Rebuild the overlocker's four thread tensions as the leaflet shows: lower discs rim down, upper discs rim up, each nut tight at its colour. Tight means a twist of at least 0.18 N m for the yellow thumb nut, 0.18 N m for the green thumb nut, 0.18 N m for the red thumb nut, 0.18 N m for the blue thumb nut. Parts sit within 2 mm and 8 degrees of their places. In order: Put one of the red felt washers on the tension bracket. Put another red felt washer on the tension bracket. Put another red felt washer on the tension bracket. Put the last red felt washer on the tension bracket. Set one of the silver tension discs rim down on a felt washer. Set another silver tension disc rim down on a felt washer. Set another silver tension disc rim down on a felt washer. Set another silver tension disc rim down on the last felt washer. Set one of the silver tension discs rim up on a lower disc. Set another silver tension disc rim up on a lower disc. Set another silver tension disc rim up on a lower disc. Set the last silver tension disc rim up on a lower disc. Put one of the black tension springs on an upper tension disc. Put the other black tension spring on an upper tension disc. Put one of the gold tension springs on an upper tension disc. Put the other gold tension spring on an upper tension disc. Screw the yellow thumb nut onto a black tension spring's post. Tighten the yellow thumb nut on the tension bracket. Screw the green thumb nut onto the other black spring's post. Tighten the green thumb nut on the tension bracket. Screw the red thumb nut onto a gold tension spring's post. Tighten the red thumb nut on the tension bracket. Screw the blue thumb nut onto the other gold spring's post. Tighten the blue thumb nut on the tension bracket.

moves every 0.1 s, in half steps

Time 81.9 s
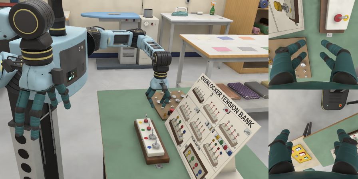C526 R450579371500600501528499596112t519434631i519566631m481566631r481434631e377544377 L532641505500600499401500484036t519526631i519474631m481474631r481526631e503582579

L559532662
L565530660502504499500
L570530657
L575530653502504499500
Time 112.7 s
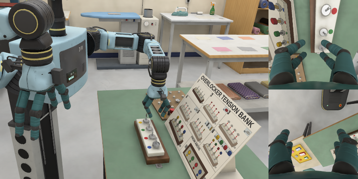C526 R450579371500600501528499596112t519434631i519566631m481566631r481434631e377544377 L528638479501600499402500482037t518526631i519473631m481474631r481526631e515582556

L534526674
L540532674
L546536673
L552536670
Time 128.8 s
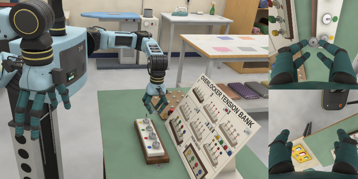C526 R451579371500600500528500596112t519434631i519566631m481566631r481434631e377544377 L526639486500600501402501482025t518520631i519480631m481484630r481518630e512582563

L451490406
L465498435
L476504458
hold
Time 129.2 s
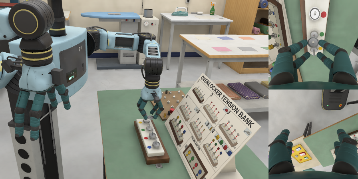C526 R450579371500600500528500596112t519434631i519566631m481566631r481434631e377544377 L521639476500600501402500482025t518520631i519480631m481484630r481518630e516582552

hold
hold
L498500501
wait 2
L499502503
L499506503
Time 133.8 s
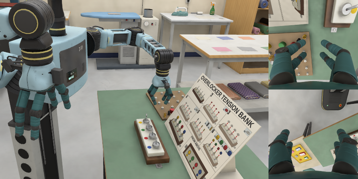C526 R450579371500600501528499596112t519434631i519566631m481566631r481434631e377544377 L535640511500600499402500482036t518526631i519474631m481474631r481526631e501581581

L601534643
L609534637e481496520
L614534629
L620534622
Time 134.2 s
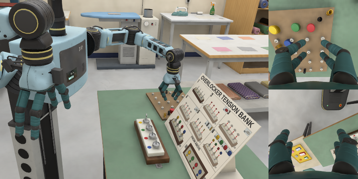C526 R450579371500600500528500596112t519434631i519566631m481566631r481434631e377544377 L553646535499600499402499482036t518526631i519474631m481474631r481526631e497581586

L617532611
L612528595
L596524576
L579518560
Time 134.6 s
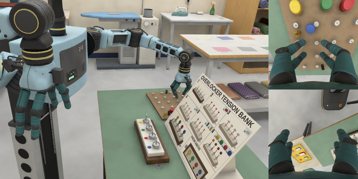C526 R451579371500600500528500596112t519434631i519566631m481566631r481434631e377544377 L571651551499600499402499482036t518526631i519474631m481474631r481526631e502583580

L556516540
L536512525
L519508513
hold
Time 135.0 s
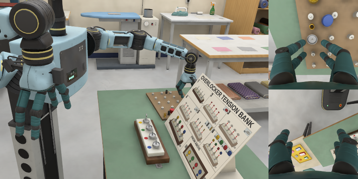C526 R451579371500600500528500596112t519434631i519566631m481566631r481434631e377544377 L579654557499600499402499482036t518526631i519474631m481474631r481526631e506584575

hold
hold
L497500499
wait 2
L498506501
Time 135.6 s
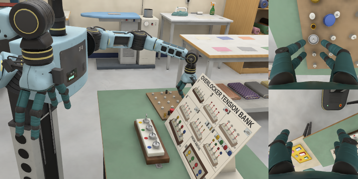C526 R451579371500600500528500596112t519434631i519566631m481566631r481434631e377544377 L579654557500600500402500482036t518526631i519474631m481474631r481526631e506584575

L498514501
L499520498
L499522498t500495500i500506500m500505500r500495500
L499518498
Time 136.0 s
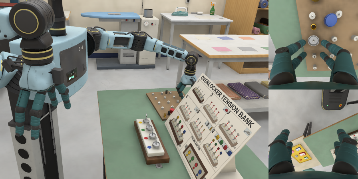C526 R451579371500600500528500596112t519434631i519566631m481566631r481434631e377544377 L579657557500600500402500482034t518525631i519475631m481475631r481525631e506585574

L498514501t500494500m500505500r500495500
Lt500497500i500502500
Lt500497499i500504499m500504499r500496499
Lt500498499
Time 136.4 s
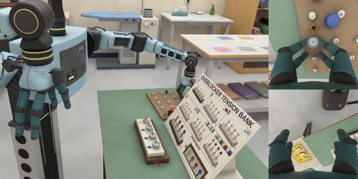C526 R450579371500600500528500596112t519434631i519566631m481566631r481434631e377544377 L579658557500600500402500482025t518520631i519479631m481480631r481520631e506586574

Lt500497499i500506498m500503499r500496499
Li500505499
hold
Lm500501500
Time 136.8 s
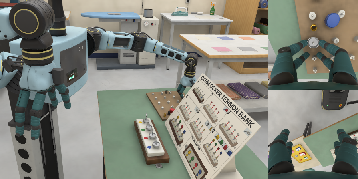C526 R451579371500600500528500596112t519434631i519566631m481566631r481434631e377544377 L579659557500600500402500482024t518520631i519480631m481482630r481517630e506586574

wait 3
L497498499
hold
hold
L497498499
hold
hold
L497492499
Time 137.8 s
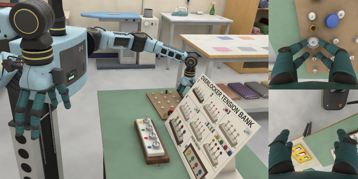C526 R451579371500600500528500596112t519434631i519566631m481566631r481434631e377544377 L579658557500600500402500482024t518520631i519480631m481483630r481517630e506586574

L497484499
L497472499
L495466498
L482464486
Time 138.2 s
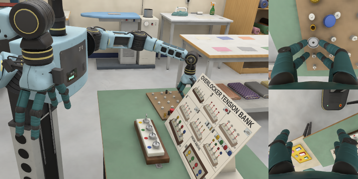C526 R451579371500600500528500596112t519434631i519566631m481566631r481434631e377544377 L579655557500600500402500482024t518520631i519480631m481483630r481517630e506585575

L465466472
L442470452
L421474431
L402476409
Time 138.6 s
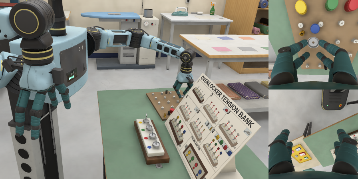C526 R451579371500600500528500596112t519434631i519566631m481566631r481434631e377544377 L572651550501600500402501482024t518520631i519480631m481483630r481517630e502583580

L384474391
L374474378
L371472373e494492507
L371474368e509490491
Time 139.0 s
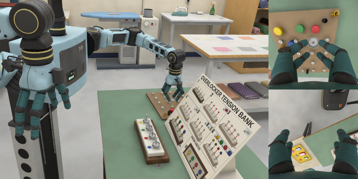C526 R450579371500600500528500596112t519434631i519566631m481566631r481434631e377544377 L554647532501600500402501482024t518520631i519480631m481483630r481517630e498582584

L373474368
L374474365
L379474365
L386474371
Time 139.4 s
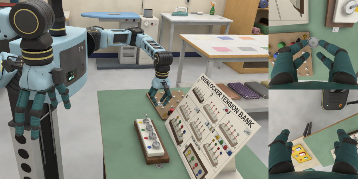C526 R450579371500600500528500596112t519434631i519566631m481566631r481434631e377544377 L533642508501600500402501482024t518520631i519480631m481483630r481517630e503581580

L397478381
L414480399
L433486419
L453492443
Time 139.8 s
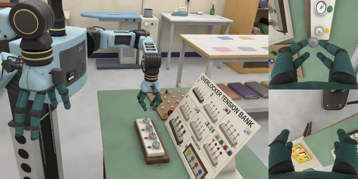C526 R450579371500600500528500596112t519434631i519566631m481566631r481434631e377544377 L521639492501600501402501482024t518520631i519480631m481483630r481517630e510581569

L469498464
L482500482
hold
hold
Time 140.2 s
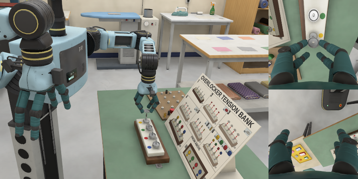C526 R450579371500600500528500596112t519434631i519566631m481566631r481434631e377544377 L518639489500600500402500482024t518520631i519480631m481483630r481517630e512582565

hold
hold
L499504503
L499508503
L499512503
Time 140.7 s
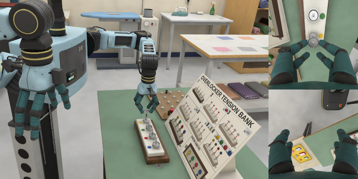C526 R450579371500600500528500596112t519434631i519566631m481566631r481434631e377544377 L518640489500600500402500482024t518520631i519480631m481483630r481517630e512582565

L499514503
L499514503
L499512503
L496514502
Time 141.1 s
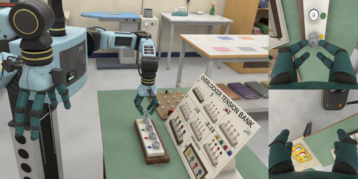C526 R450579371500600500528500596112t519434631i519566631m481566631r481434631e377544377 L518642489500600500402500482024t518520631i519480631m481483630r481517630e512583565

L496516502
L498522501
L499526503
L499530503
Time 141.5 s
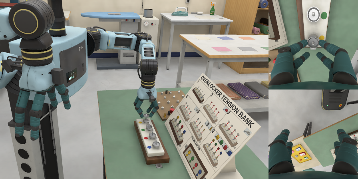C526 R450579371500600500528500596112t519434631i519566631m481566631r481434631e377544377 L518646489500600500402500482024t518520631i519480631m481483630r481517630e511584565

L499530503
L498524501
L498518501t500498500i500504499
Lt500499500i500501500
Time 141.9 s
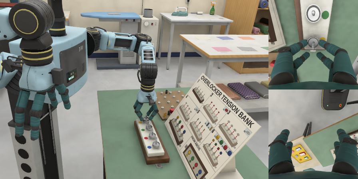C526 R450579371500600500528500596112t519434631i519566631m481566631r481434631e377544377 L518650489500600500402500482024t518520631i519480631m481483630r481517630e511586565

Lt500501500i500499500m500499500r500501500
Lt500503500i500497500m500496500r500504500
Lt500505500i500495500m500494500r500506500
Lt500506500i500494500m500493501r500508501
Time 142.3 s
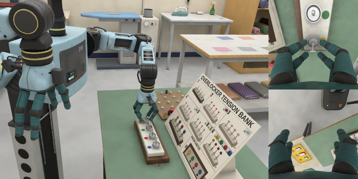C526 R450579371500600500528500596112t519434631i519566631m481566631r481434631e377544377 L518650489500600500402500482032t518524631i519476632m481479630r481521630e511586565

Lt500503500i500496500m500494501
hold
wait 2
Lm500499500r500501500
L499496503t500495500i500506500m500505500r500495500
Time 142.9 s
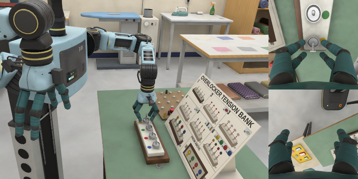C526 R450579371500600500528500596112t519434631i519566631m481566631r481434631e377544377 L518650489500600500402500482037t518526631i519473632m481474631r481525631e511586565

L499486503e502486499
L500472504t500495500i500506500m500505500r500495500
L503464516500498500500t500497499i500504499m500503499r500497499
L508464531500494500500t500497499i500504499m500504499r500496499
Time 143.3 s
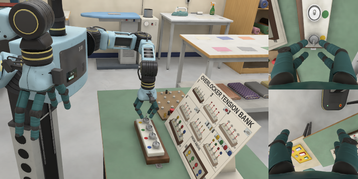C526 R450579371500600500528500596112t519434631i519566631m481566631r481434631e377544377 L518646490500600500402500482024t518520631i519480631m481480631r481520631e511584565

L516474552500490500500i500504499
L524486570500484500500
L535498598501478502500t500499500m500502500
L543508623500470500500t500500501i500499501m500499501r500501501
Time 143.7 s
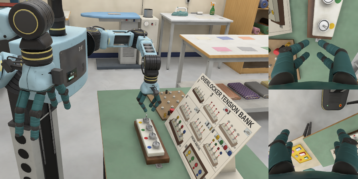C526 R450579371500600501528500596112t519434631i519566631m481566631r481434631e377544377 L522644501500600500404500473020t518519630i519483631m481483630r481518630e507582574

L550512642500462500500
L553514654500458500500
L555514658502454499500i500499500
L555514658502452499500
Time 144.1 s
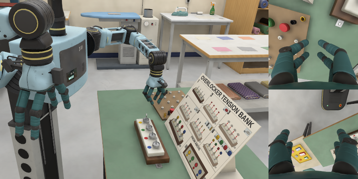C526 R450579371500600500528500596112t519434631i519566631m481566631r481434631e377544377 L530646522500600499411499455022t518519631i519481631m481481631r481519631e493581589

L555514658502452499500
L554514656502452499500
L554514656502452499500
L556514655502454499500
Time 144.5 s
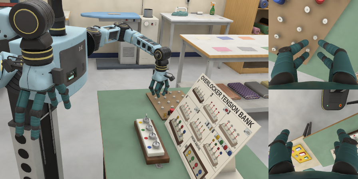C526 R451579371500600500528500596112t519434631i519566631m481566631r481434631e377544377 L539649549500600499428499431022t518519631i519481631m481481631r481519631e482579597

L553514650502458499500
L550512638502464499500
L542510617502470499500
L534510595502478499500
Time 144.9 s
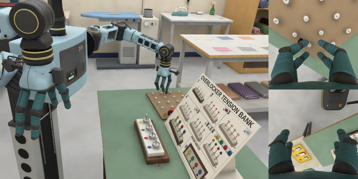C526 R451579371500600500528500596112t519434631i519566631m481566631r481434631e377544377 L547651571500600499443499418022t518519631i519481631m481481631r481519631e478579599

L524508568502484499500
L516508543
hold
hold
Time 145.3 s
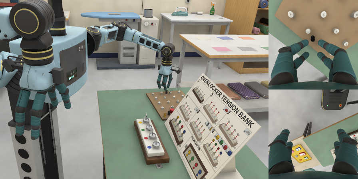C526 R451579371500600500528500596112t519434631i519566631m481566631r481434631e377544377 L550652578500600499447499415022t518519631i519481631m481481631r481519631e478579599

L499500503
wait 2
L498512501
L498522501
L497532499
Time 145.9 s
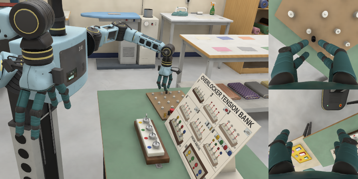C526 R451579371500600500528500596112t519434631i519566631m481566631r481434631e377544377 L550654578500600500447500415022t518519631i519481631m481481631r481519631e479579598

L497532499t500494500i500505500m500505500r500495500
L497526499
L498518501t500494500i500505500m500506500r500494500
L498510501t500498500m500503500r500497500
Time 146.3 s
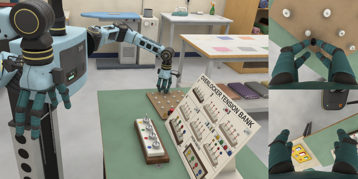C526 R451579371500600500528500596112t519434631i519566631m481566631r481434631e377544377 L550658578500600500447500415012t518513631i519485631m481486631r481515631e480580598

Lt500496498i500506498m500506498r500494498
Lt500496498i500506498
Lm500505498r500495498
hold
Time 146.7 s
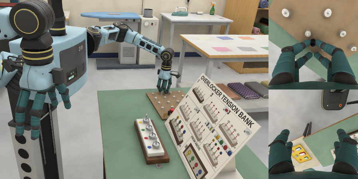C526 R451579371500600500528500596112t519434631i519566631m481566631r481434631e377544377 L550659578500600500447500415009t518512630i519487631m481491629r481509629e480580598

hold
L497484499
L496472497
L492462484500502500500
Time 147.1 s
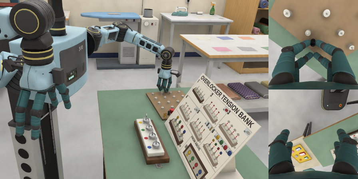C526 R451579371500600500528500596112t519434631i519566631m481566631r481434631e377544377 L550657578500600500447500415009t518512630i519487631m481492629r481508629e479580598

L486462467500506500500
L476466445500512500500
L469470424500516500500
L458472398500524500500
